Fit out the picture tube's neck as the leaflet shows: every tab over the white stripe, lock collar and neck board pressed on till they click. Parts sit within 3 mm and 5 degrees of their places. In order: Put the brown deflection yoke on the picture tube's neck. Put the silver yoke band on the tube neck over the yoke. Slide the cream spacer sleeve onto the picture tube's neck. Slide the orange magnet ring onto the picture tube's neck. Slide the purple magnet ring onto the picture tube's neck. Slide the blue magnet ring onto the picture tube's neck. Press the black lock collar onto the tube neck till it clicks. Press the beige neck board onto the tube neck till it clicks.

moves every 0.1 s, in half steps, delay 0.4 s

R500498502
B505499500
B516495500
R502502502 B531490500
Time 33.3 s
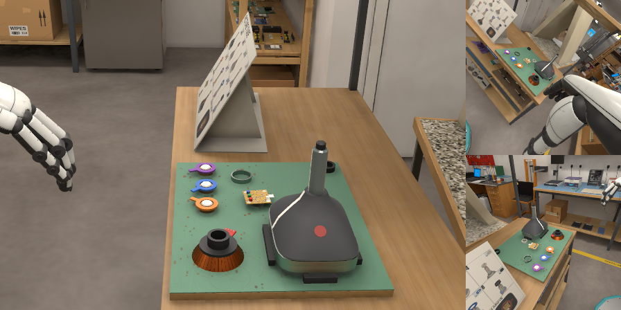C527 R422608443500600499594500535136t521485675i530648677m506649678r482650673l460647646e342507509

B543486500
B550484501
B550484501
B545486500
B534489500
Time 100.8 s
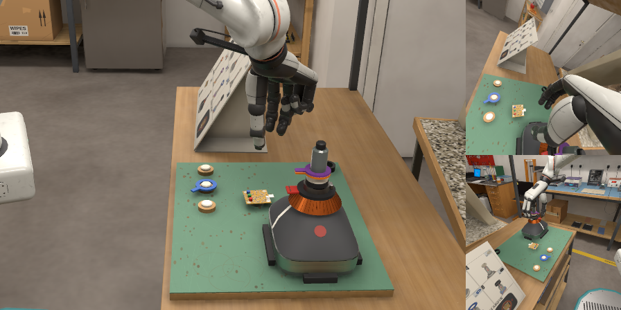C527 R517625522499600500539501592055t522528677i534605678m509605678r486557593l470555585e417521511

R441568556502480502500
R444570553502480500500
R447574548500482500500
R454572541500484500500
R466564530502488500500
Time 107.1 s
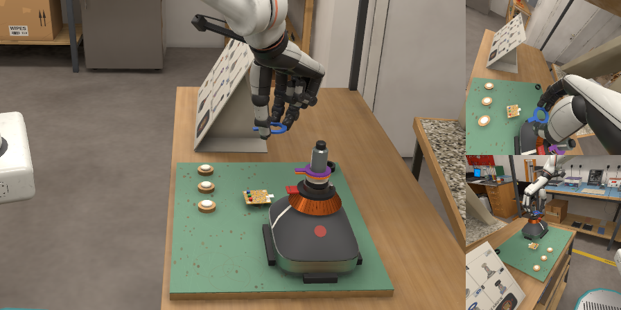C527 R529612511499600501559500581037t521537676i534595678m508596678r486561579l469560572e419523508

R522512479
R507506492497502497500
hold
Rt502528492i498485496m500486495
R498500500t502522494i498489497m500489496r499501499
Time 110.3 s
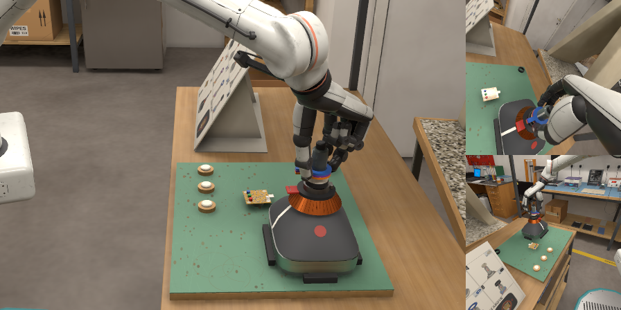C527 R545626495500600500569500572043t522534676i534598678m508599678r485561579l469560572e431536501

R498434502500502498500r500500505l500500504
R499416504500506500500r500500503l501500502
R502420518500508500500r500500503l501500502
R509440539500508500500r500500503l501500502
R514468564500510500500r500500502l500500502
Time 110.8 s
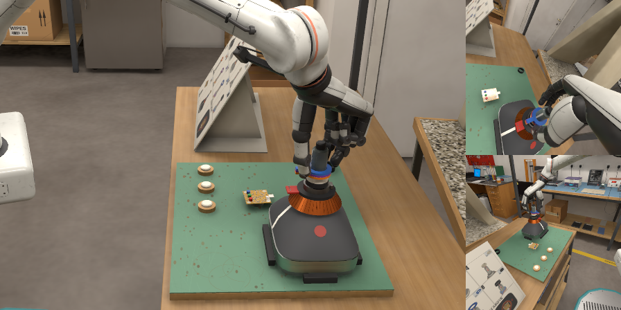C527 R545618495500600500570500572054t521528676i534604678m508604678r486558589l469557580e429533502

R516498584498512500500r500499502l500499502
R519522596498514500500r500499501
R519534596500516500500l501499501
R518544590500516498500
R517550588500514498500
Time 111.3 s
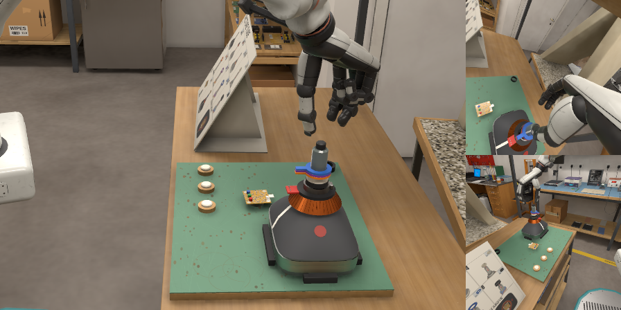C527 R547605505500600500575500566054t521528676i534604678m508604678r486558593l469557583e427529508

R519556588500514498500
R519560586499516496500
R516560582499516496500
R516562582500516498500
R517568580500516498500
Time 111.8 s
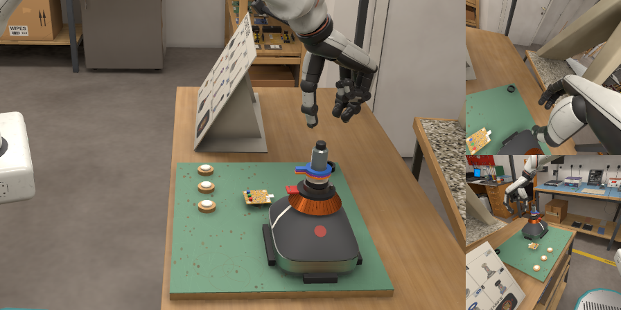C527 R554618533499600500585501553054t521529676i534604678m508604678r486557594l470555584e429530519

R517570578499514496500
R514570575501514496500
R514574573501514496500
R515576568500514498500
R514576563500512498500
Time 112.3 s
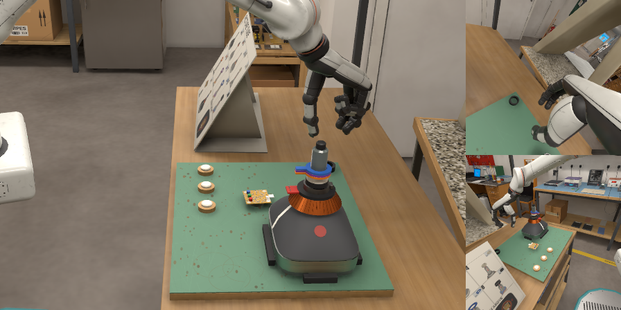C527 R560636555499600499592501540054t521529676i534604678m508604678r486557594l470555584e435536529

R509572551499510496500
R505560534499506496500
R502538518
R501514504
hold
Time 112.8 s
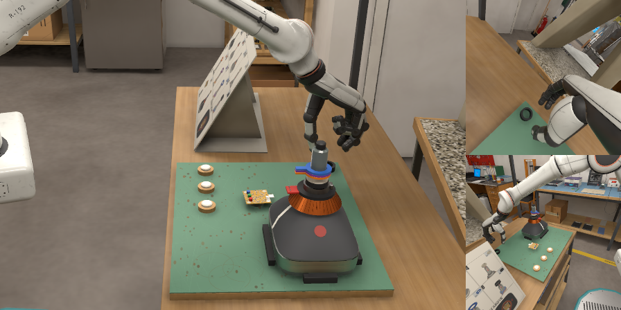C527 R563655572499600500596501529054t521529676i534604678m508604678r486557594l470555584e442547539

hold
R497508497
R497518495500502500500
R497522497
R498516498
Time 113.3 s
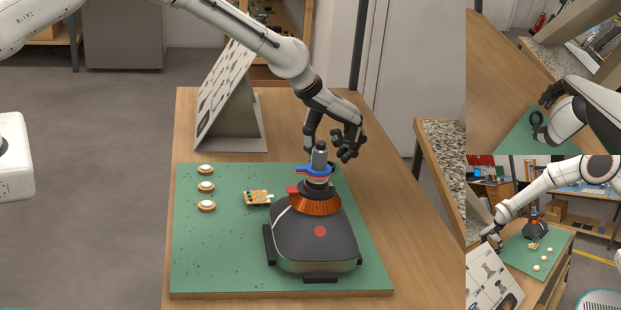C527 R564661576500600500596500527054t521529676i534604678m508604678r486557594l470555584e444550541

R498512498
R498508498
hold
hold
Rt500505500i500496500m500495500
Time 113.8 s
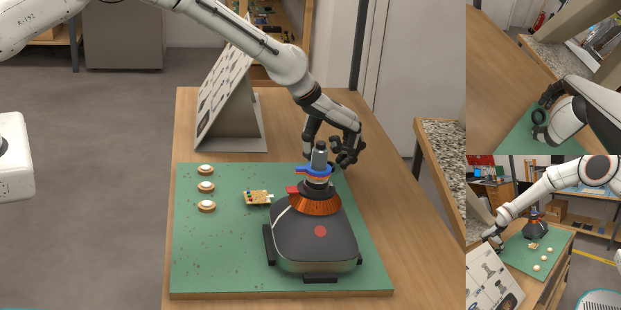C527 R564666575500600500596500527054t521529676i534604678m508604678r486557594l470555584e445552541

hold
hold
Rt500505500i500495500m500495500
hold
Rt500505500i500495500m500495500
Rt500505500i499494500m501495500
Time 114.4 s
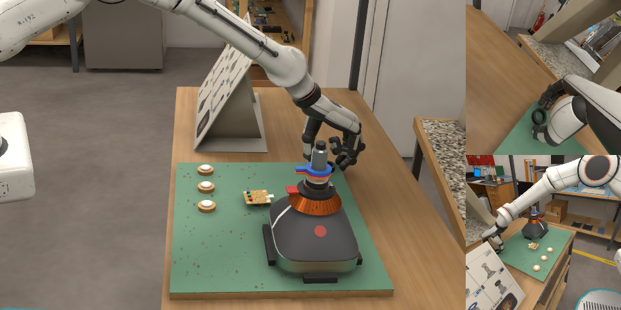C527 R564666575501600500596499526049t521531677i534603678m508600678r486557594l470555584e445552541

Ri499493500
Rt500505500i499492499m500495500
Rt500499500i500491499m499500500
Ri500491499
Rt500502499i500499499m500498499
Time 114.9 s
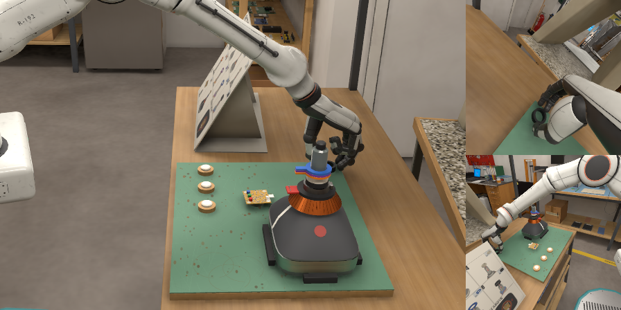C527 R565666575501600500596499526039t522537677i534601679m509593678r486557594l470555584e445552541

Rt500507499i499498499m500496499r500500498l500500499
Rt500512498i499497499m500494499r500500496l501500496
Rt501512498i499495499m500495498r500500496
Rm500495498r500500496l501501496
Rr500500496l501501496
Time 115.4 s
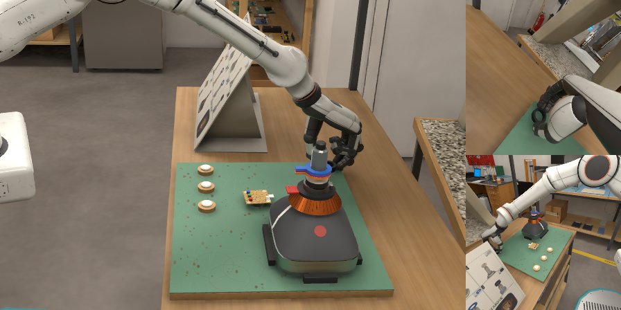C527 R565666575501600500596499526036t522537677i534595678m509593678r486557594l470555584e445552541

Rr500501496
Rr500501496l500501497
R496504499r500501496l500501497
R496492499
R496472499r500501496l500501497
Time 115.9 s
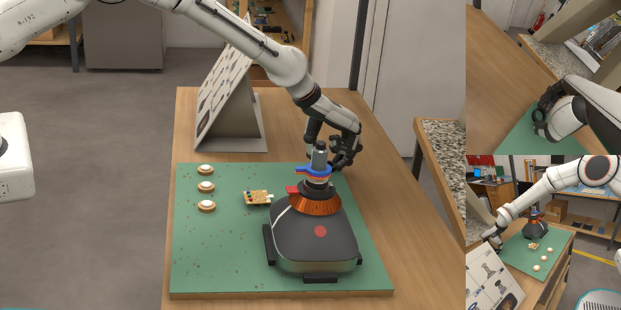C527 R564666575500600500596500526034t522538677i534595678m509592678r486557587l470557578e445552541

R495446487500506500500
R490426465500516500500
R486420446500526500500m500494498r499502498l500501499
R484422434500530500500
R482424428498532502500
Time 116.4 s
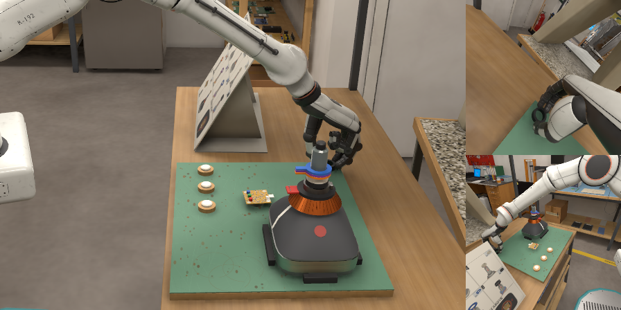C527 R564662575500600500597500526033t522539677i534595678m509592678r486558582l469558574e443549540

R480428427498534502500r500502499
R482432426497534503500
R482436426497534503500
R481440424496534501500
R479442425498534500500
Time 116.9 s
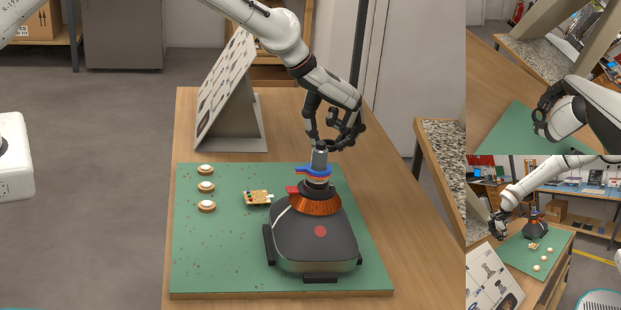C527 R560641559501600501600499500033t522539677i534595678m509592678r486560580l469559573e432534535

R479444425498534502500
R481446422497534503500
R480448418497536503500
R478448417498534502500
R477448413498534502500
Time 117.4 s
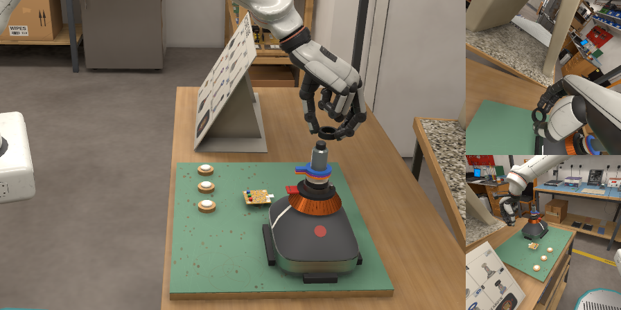C527 R555625538501600501594499467033t522539677i534595678m509592678r486561579l469559572e424525530

R476452409497534503500
R478460409497532503500
R478472409498530502500
R479488421498524500500
R484506444498514500500
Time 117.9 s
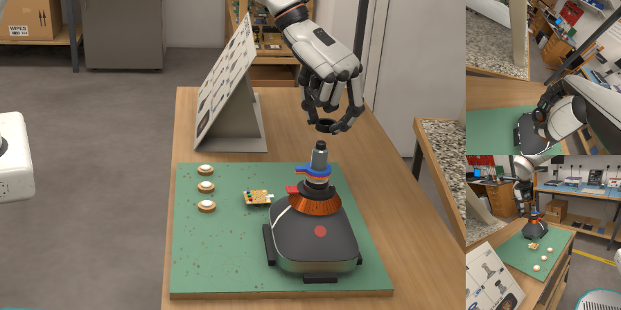C527 R549611515501600501579500438033t522539677i534595678m509592678r486561579l469559572e419521525

R491514469
R495508489498502502500
R496500499
hold
R498498500498500500500
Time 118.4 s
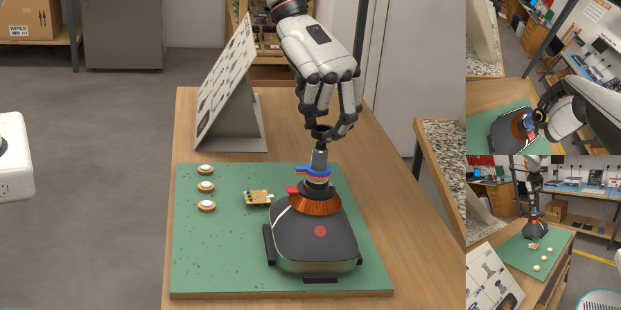C527 R545607495501600501564500423033t522539677i534595678m509592678r486561579l469559572e418521521

hold
hold
R498510500
R498520502
R498522502
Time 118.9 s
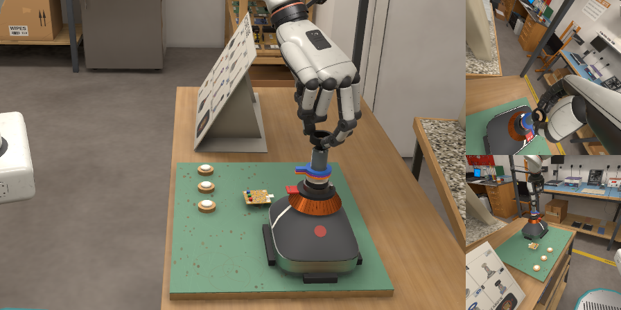C527 R545608495500600500564500423033t522539677i534595678m509592678r486561579l469559572e419521521

R498518500502500500500
R498526500
R498534500
R498534500
R496528501
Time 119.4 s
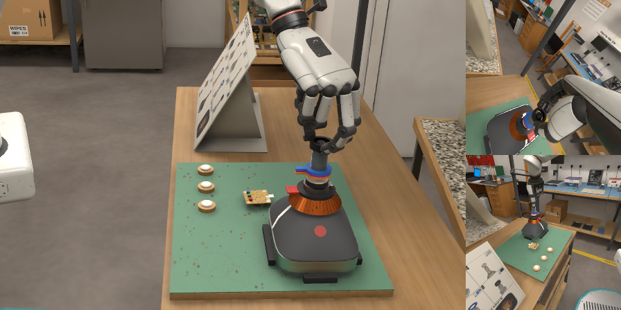C527 R545613495500600500564501423033t522539677i534595678m509592678r486561579l469559572e420522521

R496516501
R498502500
R498498500
hold
Rt500514497i499494499m500493498r500500501
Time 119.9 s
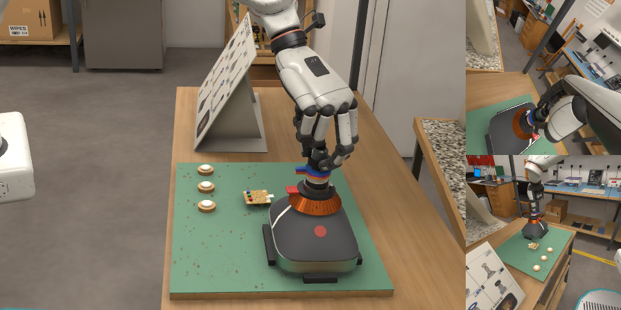C527 R545621495500600501564501423033t522539677i534595678m509592678r486561579l469559572e422524521

Rt502525493i499488497m500487495r500499502l501499501
R498500500t503536488i498483495m499482493r500500501
R498502500l501500500
R498506500t503536487i497483495m499482492r499501499l500501499
R498510500
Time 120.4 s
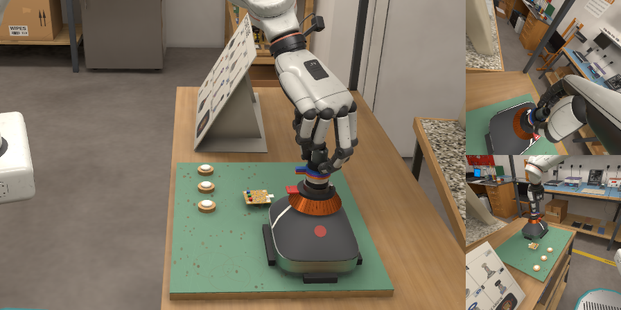C527 R545621495500600501564501423033t522539677i534594678m509592678r486561580l469559573e422524521

R498516500m500482493
R498520500
R496526501
R496530501
R498532500
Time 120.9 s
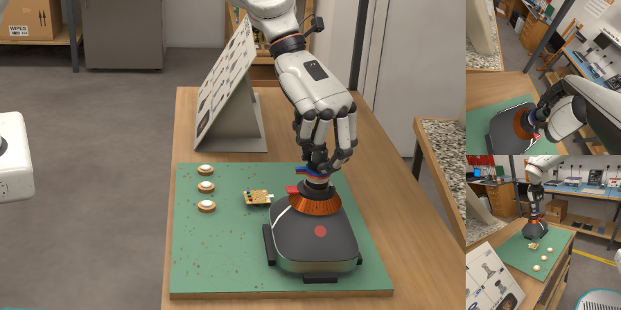C527 R545622495500600501564500423031t521540676i534593678m508591677r485561580l469560573e422524521

hold
hold
R496522501
R496514501
R498506500
R498500500
